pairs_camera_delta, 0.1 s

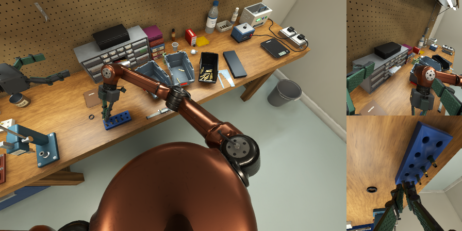R -386 6 816, -33 82 47, 84 48 -25, 8. L -471 -206 571, 49 -56 67, 84 50 -20, 138. Camera 796, 0 -43 -90

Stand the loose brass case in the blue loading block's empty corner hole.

R: position x=+0 y=+3 z=+7 grip=-7
